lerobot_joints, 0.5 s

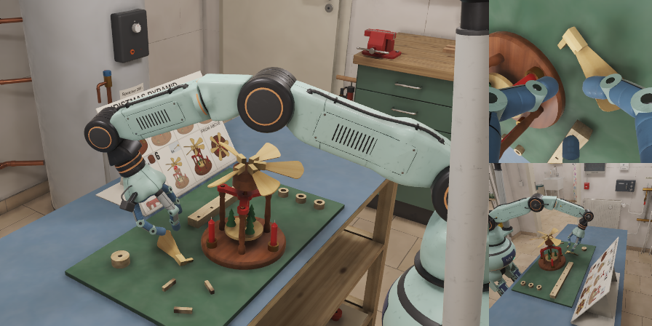R joints -19 59 47 -8 94 28, 529 163 94, -39 -24 -89, 92 -17 -36, 52, tips 0 -21 147, 18 10 147, -52 30 147. Torso joints 274. Base. Camera -161 903 738, 50 -75 -44, -83 -56 2
{"j1.pos": -19.2, "j2.pos": 58.6, "j3.pos": 46.7, "j4.pos": -8.3, "j5.pos": 94.2, "j6.pos": 28.1, "grip.pos": 36, "thumb_x.pos": 0.0, "thumb_y.pos": -20.7, "thumb_z.pos": 146.6, "index_x.pos": 18.0, "index_y.pos": 10.4, "index_z.pos": 146.5, "middle_x.pos": -51.6, "middle_y.pos": 30.3, "middle_z.pos": 147.0, "t1.pos": 274.4, "forward.pos": 0.0, "left.pos": 0.0, "turn_left.pos": 0.0}

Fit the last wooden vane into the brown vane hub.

{"j1.pos": -26.8, "j2.pos": 62.7, "j3.pos": 46.5, "j4.pos": -20.4, "j5.pos": 95.6, "j6.pos": -2.0, "grip.pos": 36, "thumb_x.pos": 0.0, "thumb_y.pos": -20.5, "thumb_z.pos": 146.8, "index_x.pos": 17.8, "index_y.pos": 9.9, "index_z.pos": 146.4, "middle_x.pos": -51.7, "middle_y.pos": 30.2, "middle_z.pos": 146.2, "t1.pos": 274.4, "forward.pos": 0.0, "left.pos": -0.2, "turn_left.pos": 0.0}
